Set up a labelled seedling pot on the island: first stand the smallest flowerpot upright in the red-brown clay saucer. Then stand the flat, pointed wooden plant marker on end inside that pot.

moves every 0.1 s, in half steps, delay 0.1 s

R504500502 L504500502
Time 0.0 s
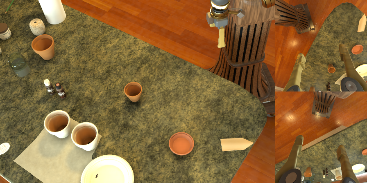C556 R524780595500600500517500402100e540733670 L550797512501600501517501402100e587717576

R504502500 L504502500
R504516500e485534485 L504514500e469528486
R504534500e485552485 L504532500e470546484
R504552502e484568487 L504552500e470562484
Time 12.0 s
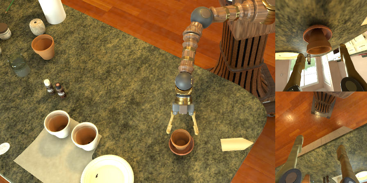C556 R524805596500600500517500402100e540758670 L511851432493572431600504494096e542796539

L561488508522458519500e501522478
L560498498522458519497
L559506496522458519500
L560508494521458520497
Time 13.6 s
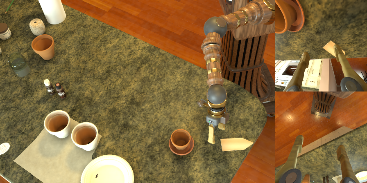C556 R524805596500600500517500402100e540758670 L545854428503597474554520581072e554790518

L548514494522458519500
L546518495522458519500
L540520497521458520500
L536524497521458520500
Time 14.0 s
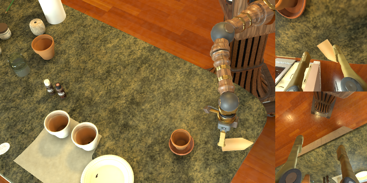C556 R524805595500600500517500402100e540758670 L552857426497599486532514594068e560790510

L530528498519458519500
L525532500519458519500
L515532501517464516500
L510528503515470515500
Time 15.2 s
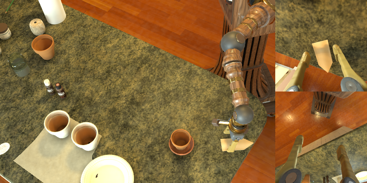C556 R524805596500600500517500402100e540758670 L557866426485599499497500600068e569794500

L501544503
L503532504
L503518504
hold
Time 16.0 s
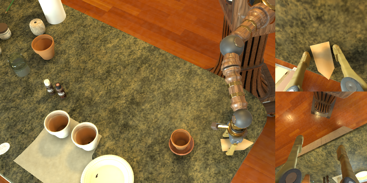C556 R524805596500600500517500402100e540758670 L557873426485599499496500600067e569799499

L504506502500498500481
hold
hold
hold
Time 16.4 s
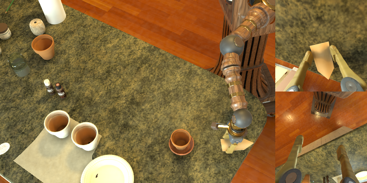C556 R524805596500600500517500402100e540758670 L557873426485599499496500600052e568799499

hold
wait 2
L499480502500500504500
L495452502497498510500
L478424502492494523500
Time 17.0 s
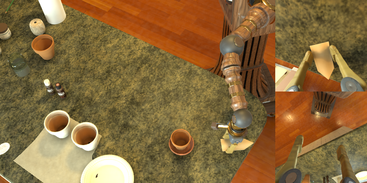C556 R524805595500600500517500402100e540758670 L556872426484599499495500600051e568799499

L466410504486490534500
L454416505484486542500
L448430504483486543500e491452529
L446440503482486545500e492458527
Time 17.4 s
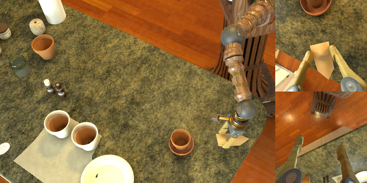C556 R524805596500600500517500402100e540758670 L551859426467594492489505599051e569788503

L446446503482486547500e493464526
L449446502483484548500e498464524
L451448503483484548500e500468521
L451448503483484548500
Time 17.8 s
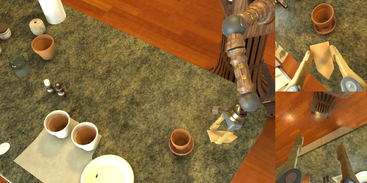C556 R524805595500600500517500402100e540758670 L540850426443579478478510597051e571777508

L449446502482486547500
L451446503482486547500
L451446503482484545500
L451448503484484546500e499490511
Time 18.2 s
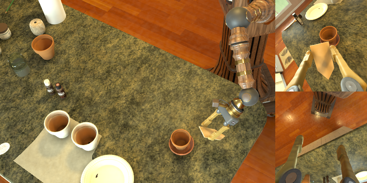C556 R524805596500600500517500402100e540758670 L533842426428562468469513594051e574771510

L451446503483484548500e493498510
L451446503482486547500
L453446502482486547500
L453446502482486547500
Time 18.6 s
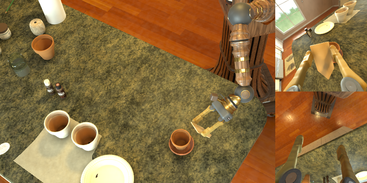C556 R524805596500600500517500402100e540758670 L524834427418538457458511590051e576767512

L455446503483484548500
L453446502483484548500
L455446503482484547500e463532501
L455452503482486545500
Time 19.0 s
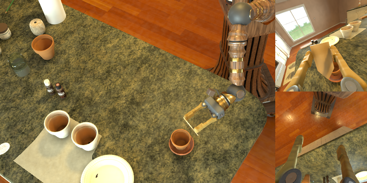C556 R524805595500600500517500402100e540758670 L516826427416512447448507585051e576767512

L459464505483486543500e468544487
L469492503485488535500e481552472
L481516501491492525500e494554460
L493524501495496513500e500548462
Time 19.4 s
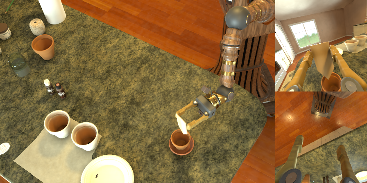C556 R524805596500600500517500402100e540758670 L509821428420489441441501581051e574771511

L499518502e502536471
Le497526485
L504500502
hold
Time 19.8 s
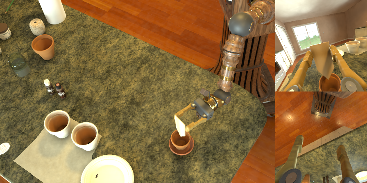C556 R524805596500600500517500402100e540758670 L508825428421485440440500580051e576774506

hold
hold
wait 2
L504520502e488534484
L501544503e497550469
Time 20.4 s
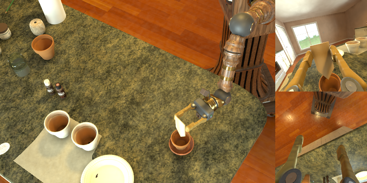C556 R524805595500600500517500402100e540758670 L508825428421485441440500580051e577774505

L501572503e505572453
L502584501e513584446
L504580502e513584450
L506564501e511576458
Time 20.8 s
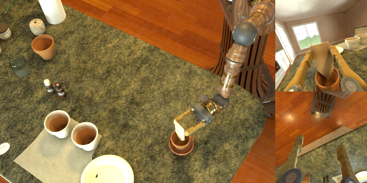C556 R524805595500600500517500402100e540758670 L508836428421485440440500580051e580781499

L506546501e507562470
L506534501e500552479
Le492538489
L504508502
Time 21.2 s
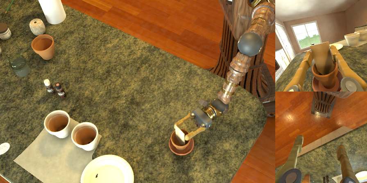C556 R524805595500600500517500402100e540758670 L508844428421485440440500580051e584789493

hold
L504498502
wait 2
L504496502499500502517
hold
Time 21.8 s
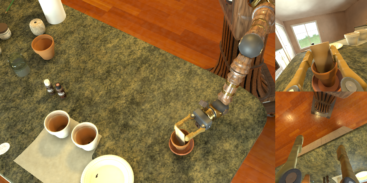C556 R524805595500600500517500402100e540758670 L508845428421485441440500580051e585790492

hold
hold
L512494507500500500527
L526496519e510506494
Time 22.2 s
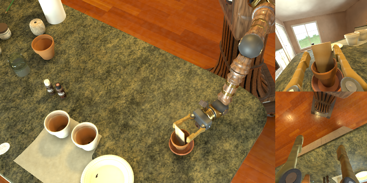C556 R524805595500600500517500402100e540758670 L508845428421484441440500580068e585791492

L547492535e528496490
L568488550
L581480560
L583474565
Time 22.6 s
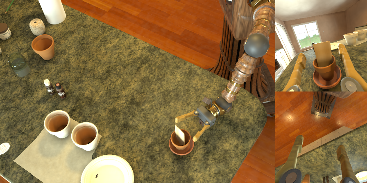C556 R524805595500600500517500402100e540758670 L514845432421485440440499580095e591788490

L574472556
L558474545
L541480529
hold
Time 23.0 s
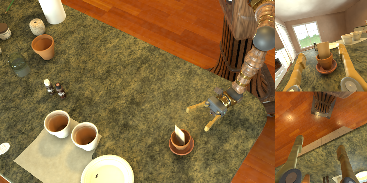C556 R524805596500600500517500402100e540758670 L525841441421485440440499580095e598780492

hold
hold
hold
hold
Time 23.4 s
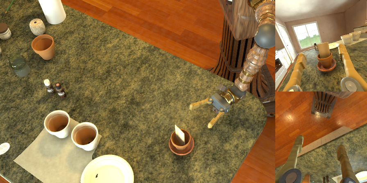C556 R524805595500600500517500402100e540758670 L528840443421485440440499580095e599778493

hold
L504498502
hold
hold
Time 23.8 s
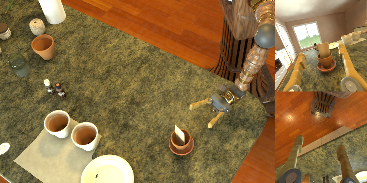C556 R524805595500600500517500402100e540758670 L528840443421485440440499580095e599778492

hold
hold
hold
hold
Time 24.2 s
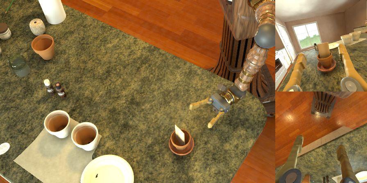C556 R524805595500600500517500402100e540758670 L528840443421485440440499580095e599778492

done
